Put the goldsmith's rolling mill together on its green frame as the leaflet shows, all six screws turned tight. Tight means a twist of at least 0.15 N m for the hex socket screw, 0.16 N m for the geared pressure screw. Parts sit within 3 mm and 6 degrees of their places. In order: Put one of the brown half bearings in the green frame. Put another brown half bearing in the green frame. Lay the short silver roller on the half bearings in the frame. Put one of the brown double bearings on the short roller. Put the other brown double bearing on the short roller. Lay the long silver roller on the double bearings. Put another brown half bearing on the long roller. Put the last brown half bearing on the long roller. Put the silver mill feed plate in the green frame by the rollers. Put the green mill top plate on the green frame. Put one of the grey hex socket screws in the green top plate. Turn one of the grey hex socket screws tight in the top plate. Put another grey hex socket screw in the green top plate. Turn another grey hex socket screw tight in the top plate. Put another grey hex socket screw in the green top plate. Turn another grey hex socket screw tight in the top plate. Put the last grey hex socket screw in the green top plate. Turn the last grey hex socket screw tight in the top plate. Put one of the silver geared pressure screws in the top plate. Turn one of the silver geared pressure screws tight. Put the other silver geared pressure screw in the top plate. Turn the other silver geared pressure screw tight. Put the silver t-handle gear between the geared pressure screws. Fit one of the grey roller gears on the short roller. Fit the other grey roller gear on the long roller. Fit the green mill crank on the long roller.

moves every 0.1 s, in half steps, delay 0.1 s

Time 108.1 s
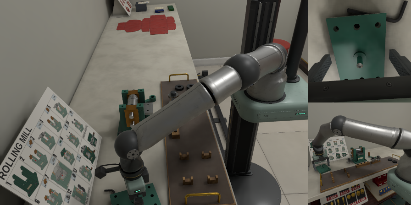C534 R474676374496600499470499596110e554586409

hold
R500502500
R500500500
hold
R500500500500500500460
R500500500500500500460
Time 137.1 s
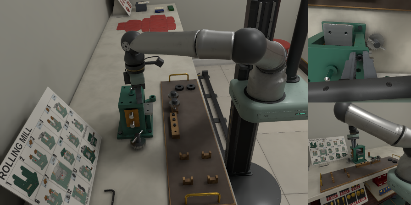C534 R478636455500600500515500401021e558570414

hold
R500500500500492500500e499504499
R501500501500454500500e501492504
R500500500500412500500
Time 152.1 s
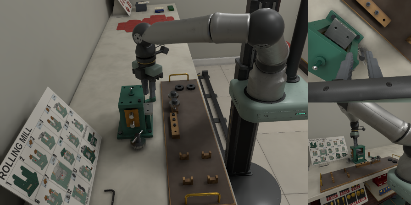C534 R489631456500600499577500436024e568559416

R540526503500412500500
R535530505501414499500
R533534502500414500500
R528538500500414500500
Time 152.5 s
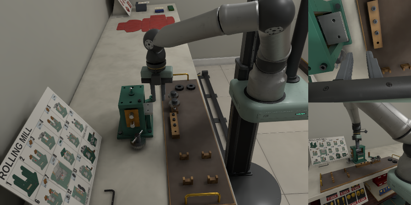C534 R497638457500600500600500497024e574551419

R527538502500414500500e507474524
R525540503500414500500
R525542503500414500500
R523542500500414500500
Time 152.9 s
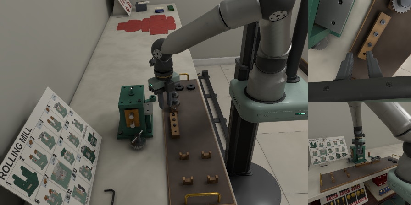C534 R503647457500600500581500559024e576544426

R520542500500414500500
R518542502500414500500e487486527
R520542503500414500500e484490527
R517542500500418500500e481490527
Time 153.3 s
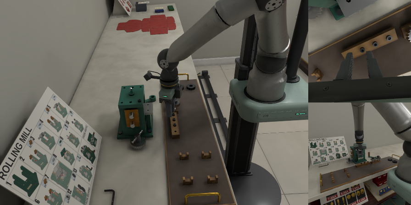C534 R507655457500600500535500594024e573540433

R516538502499424501500e480492525
R511528500500442500500e483496520
R507518502500464500500e488498514
R503510500500482500500
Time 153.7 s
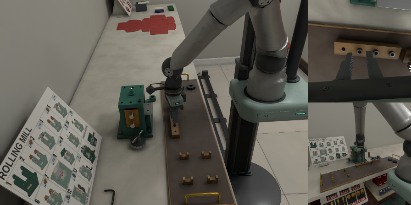C534 R510663457500600500478500598024e569539438

hold
hold
hold
R500514500
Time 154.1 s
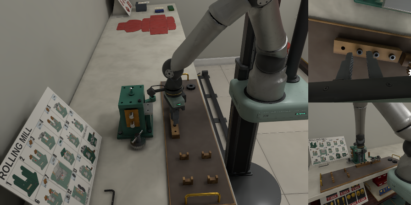C534 R510664457500600500473500596024e568539439

R501526501
R501528501
R500522500
R500512500
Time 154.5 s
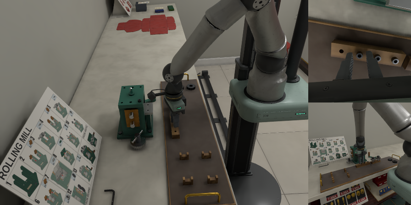C534 R511669458500600500473500596024e565541438

hold
hold
hold
R500500500500500500476
hold
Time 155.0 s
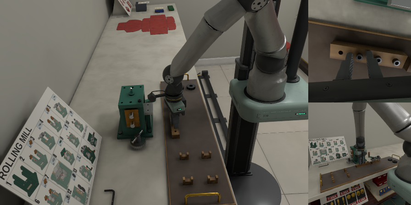C534 R511670458500600500473500596024e564541438

hold
hold
hold
R500492500
R500482500
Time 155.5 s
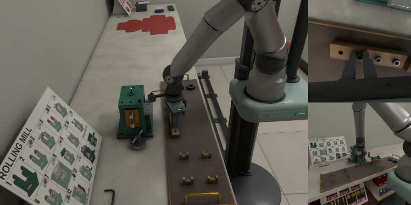C534 R511670458500600500473500596012e564541438

R499468501500496500500
R494454503500488500500
R483436508500470500500
R472422514500448500500
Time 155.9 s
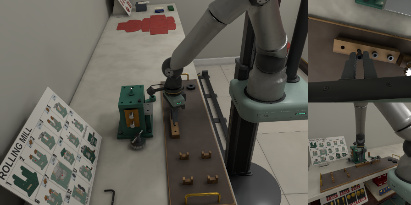C534 R510662458500600500466500594012e568538440

R460412519500430500500
R452408525500420500500
R442412529500416500500e499484542
R434420533500414500500
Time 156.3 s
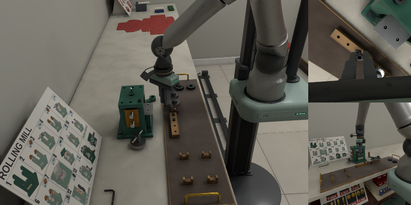C534 R502645462500600500428500569012e573531451

R426432536500414500500
R417442541500414500500
R412460544501414501500
R407478545500416503500
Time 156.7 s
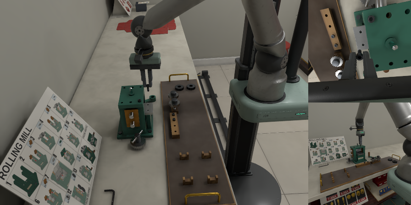C534 R483628471500600500400500502012e566531458

R407494545499418501500
R413508543500424500500
R436512532501442501500
R460512519500462503500
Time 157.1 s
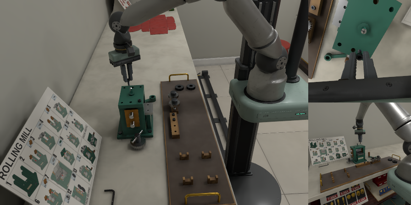C534 R464627481501600501416501446012e551539465

R481506510499482501500
hold
hold
hold
